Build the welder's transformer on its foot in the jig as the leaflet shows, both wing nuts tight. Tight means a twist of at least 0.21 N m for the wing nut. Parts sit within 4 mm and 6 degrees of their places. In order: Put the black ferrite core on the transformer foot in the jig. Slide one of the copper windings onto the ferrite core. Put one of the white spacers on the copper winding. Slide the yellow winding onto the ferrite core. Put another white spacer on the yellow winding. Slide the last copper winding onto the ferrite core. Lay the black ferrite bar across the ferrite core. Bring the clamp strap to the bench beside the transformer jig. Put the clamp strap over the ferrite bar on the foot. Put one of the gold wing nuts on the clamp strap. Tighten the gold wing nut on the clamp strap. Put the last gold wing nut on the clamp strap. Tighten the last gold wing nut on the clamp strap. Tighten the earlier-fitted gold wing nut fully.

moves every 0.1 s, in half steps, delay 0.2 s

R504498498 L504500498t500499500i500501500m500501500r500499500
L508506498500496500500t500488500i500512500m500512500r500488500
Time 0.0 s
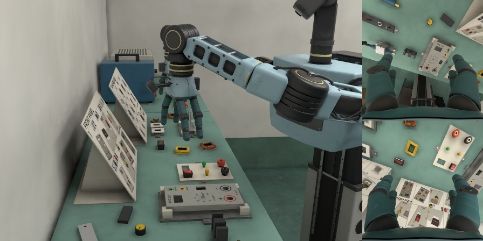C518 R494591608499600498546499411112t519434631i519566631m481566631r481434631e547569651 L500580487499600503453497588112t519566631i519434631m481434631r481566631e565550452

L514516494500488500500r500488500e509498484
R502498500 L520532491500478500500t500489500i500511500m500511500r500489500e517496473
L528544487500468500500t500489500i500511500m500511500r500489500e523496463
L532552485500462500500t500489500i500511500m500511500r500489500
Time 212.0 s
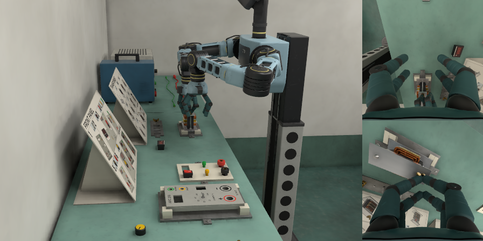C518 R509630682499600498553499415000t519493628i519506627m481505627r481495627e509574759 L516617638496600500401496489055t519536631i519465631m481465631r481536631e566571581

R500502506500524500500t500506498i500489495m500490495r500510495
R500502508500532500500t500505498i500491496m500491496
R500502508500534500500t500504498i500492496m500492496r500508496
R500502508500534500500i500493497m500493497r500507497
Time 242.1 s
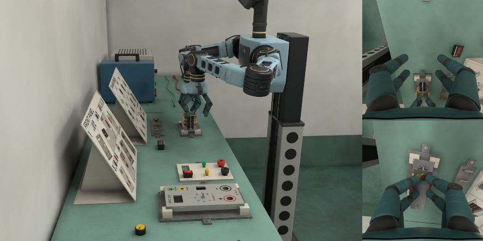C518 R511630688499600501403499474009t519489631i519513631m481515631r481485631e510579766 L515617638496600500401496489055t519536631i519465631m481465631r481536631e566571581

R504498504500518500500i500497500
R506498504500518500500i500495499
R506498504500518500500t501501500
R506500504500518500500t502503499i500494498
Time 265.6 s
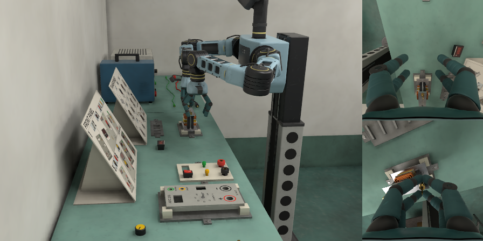C518 R507627709501600501521499598000t519495630i519506631m481506631r481492630e512572784 L515617638496600500401496489055t519536631i519465631m481465631r481536631e566570581

hold
R502500502
hold
R502502502
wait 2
R502502500
hold
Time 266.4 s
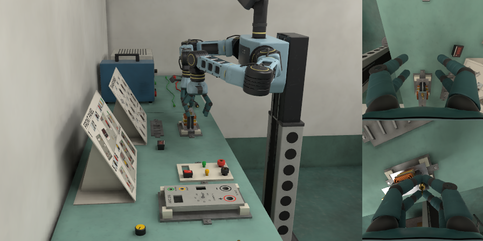C518 R507628709501600501521499598000t519495630i519506631m481506631r481492630e512573784 L515617638496600500401496489055t519536631i519465631m481465631r481536631e566570581

hold
R502502502
hold
hold
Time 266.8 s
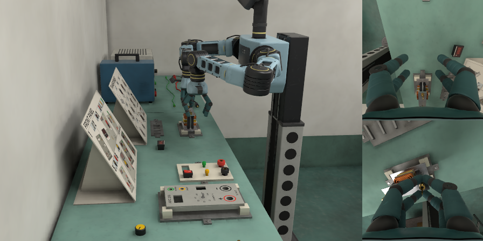C518 R507628708501600501521499598000t519495630i519506631m481506631r481492630e512573784 L515617638496600500401496489055t519536631i519465631m481465631r481536631e566570581

hold
R502500502
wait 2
R502500500
R502498502
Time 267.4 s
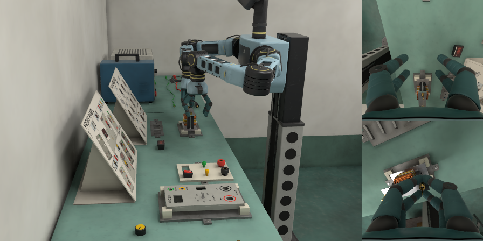C518 R507629709501600501521499598000t519495630i519506631m481506631r481492630e512573784 L515617638496600500401496489055t519536631i519465631m481465631r481536631e566570581

R502498502
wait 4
R502498502500508500500
R502500502500518500500
R502500502500532500500
R502498502500544500500
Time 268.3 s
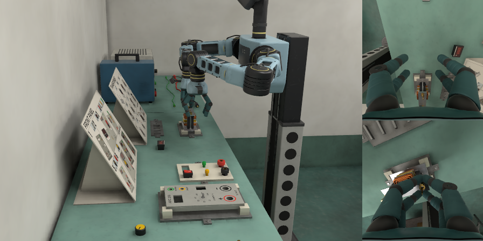C518 R507629709501600501523498597000t519495630i519506631m481506631r481492630e512573784 L515617638496600500401496489055t519536631i519465631m481465631r481536631e566570581

R502498502500562500500
R504498502498578500500
R504498502498588502500
R504498502500590502500
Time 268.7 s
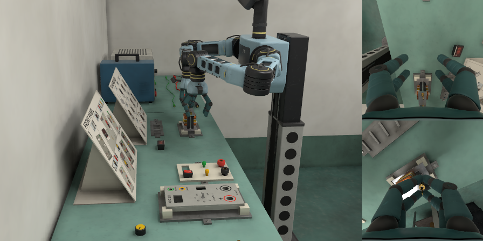C518 R508629709502600501550498587000t519495630i519506631m481506631r481492630e513574784 L515617638496600500401496489055t519536631i519465631m481465631r481536631e566570581

R504498502500592500500
R504500502500592500500e500502500
R504500500498592500500
R504500500498592500500
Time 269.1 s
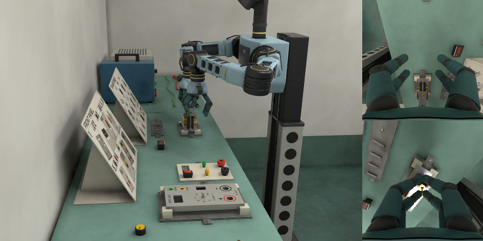C518 R509629710501600500590499543000t519495630i519506631m481506631r481492630e513575784 L516617638496600500401496489055t519536631i519465631m481465631r481536631e566570581

R504500500498592500500
R504500500500592500500
R504498500500592500500
R504498500500592500500
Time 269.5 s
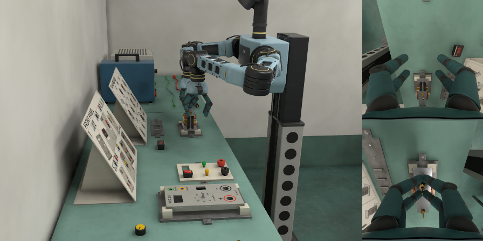C518 R510629710501600498600499497000t519495630i519506631m481506631r481492630e513576784 L516617638496600500401496489055t519536631i519465631m481465631r481536631e566570581

R502498500500592500500
R502498498500592500500e500502498
R502500498500592502500
R502500498498592502500
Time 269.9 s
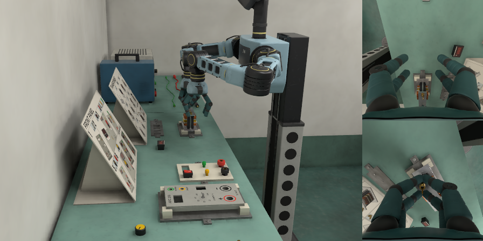C518 R511629709500600499580499440000t519495630i519506631m481506631r481492630e513578784 L515617638496600500401496489055t519536631i519465631m481465631r481536631e566570581

R502498500498592502500
R500498500498592500500
R500498498500592500500
R500498498500592500500
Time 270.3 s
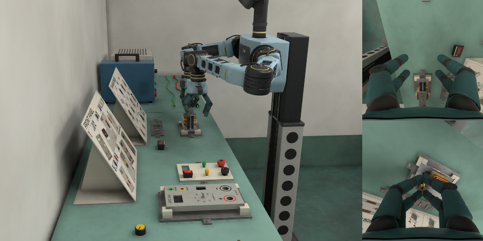C518 R512629707498600499543500410000t519495630i519506631m481506631r481492630e513579784 L516617638496600500401496489055t519536631i519465631m481465631r481536631e566570581

R500498500500592500500e498504496
R500498500498592502500
R500498500498592502500
R498498500498592502500
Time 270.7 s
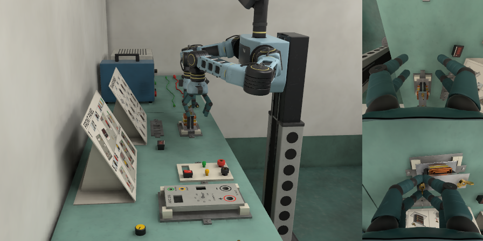C518 R511629706498600500483499401000t519495630i519506631m481506631r481492630e513580783 L516617638496600500401496489055t519536631i519465631m481465631r481536631e566570581

R498498502500592500500
R498498502500592500500
R498498502500592500500
R498498502500592502500
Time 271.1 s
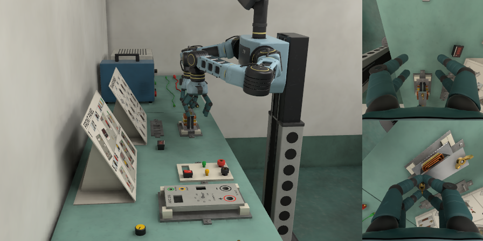C518 R511629705498600501440499420000t519495630i519506631m481506631r481492630e513582782 L515617638496600500401496489055t519536631i519465631m481465631r481536631e566570581

R498498502500592502500e502504498
R498498504500592502500
R498498504498592502500
R500498504498592500500
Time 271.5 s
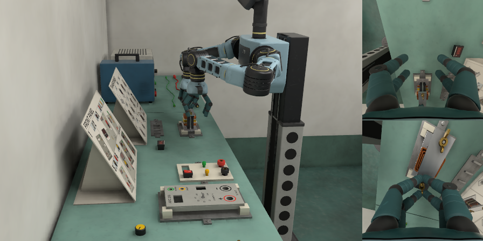C518 R509629705498600502407499463000t519495630i519506631m481506631r481492630e514584781 L515617638496600500401496489055t519536631i519465631m481465631r481536631e566570581

R500498504498592500500
R500498506500590500500
R500498504500590500500
R502498504500590502500e498502500
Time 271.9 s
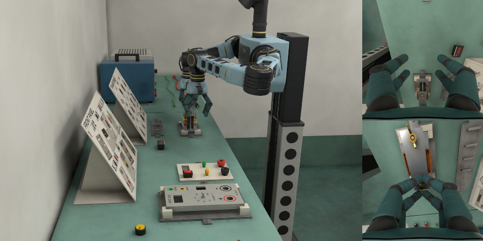C518 R508629705499600502403499523000t519495630i519506631m481506631r481492630e515586782 L515617638496600500401497489055t519536631i519465631m481465631r481536631e566570581

R502498504500592502500e494486504
R502498506500592502500
R502498504500592500500e498492504
R502498504500588500500
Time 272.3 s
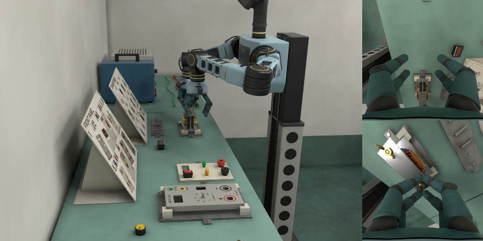C518 R507629706499600502424498565000t519495630i519506631m481506631r481492630e514585782 L515617638496600500401496489055t519536631i519465631m481465631r481536631e566570581

R502498504500574500500
R504498504500554500500
R504498502500532500500
hold
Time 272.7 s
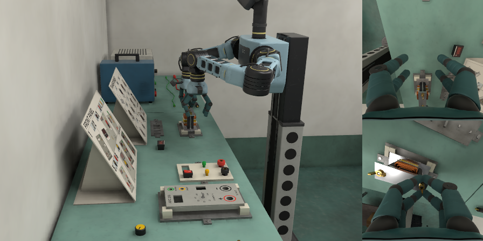C518 R507629707501600502464498593000t519495630i519506631m481506631r481492630e514586782 L515617638496600500401496489055t519536631i519465631m481465631r481536631e566570581

hold
hold
hold
Rt500507496i500487492m500487493r500512494
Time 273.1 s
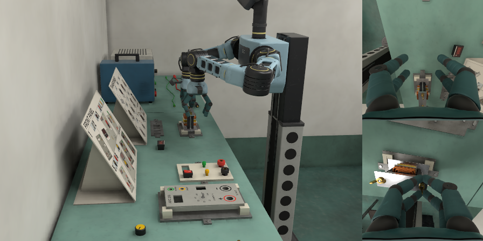C518 R507629708501600502473498596000t519495630i519506631m481506631r481492630e514586782 L515617638496600500401497489055t519536631i519465631m481465631r481536631e566570581

Rt500498499i500498497m500498497r500501498
Rt500487501i500512500m500511500r500490501
Rt500484501i500516501m500515501r500486501
R502498502m500515501r500486501
Rm500508500r500492500
Rm500503500r500497500
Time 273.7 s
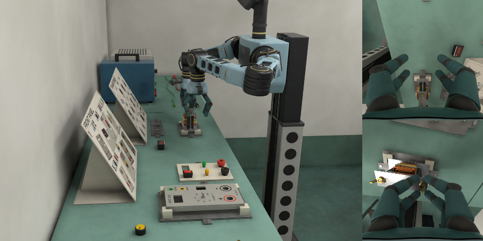C518 R507629707501600502473498596019t519481631i519516631m481517631r481483631e514586782 L516617638496600500401496489055t519536631i519465631m481465631r481536631e566570581

hold
R502498502500488500500
R502498502500466500500
R502498500500438500500
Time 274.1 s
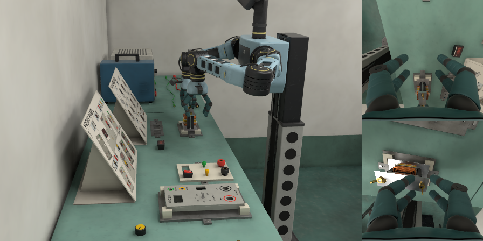C518 R507629707501600502473498596027t519478631i519522631m481522631r481478631e514586782 L515617638496600500401497489055t519536631i519465631m481465631r481536631e566570581

R502500498500412500500
R502500498500394500500
R502500498500386500500e496482500
R504500500500384500500
